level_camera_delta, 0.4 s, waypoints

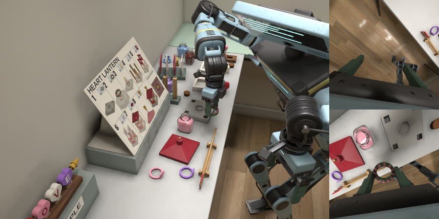R 172 762 973, 1 100 0, 54 0 84, 56. L 282 621 494, 0 100 0, -22 0 97, 110. Base. Camera 889, -2 61 79, 100 3 0

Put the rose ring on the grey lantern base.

R469507608501556500498 L500500500500500500500 B500500500
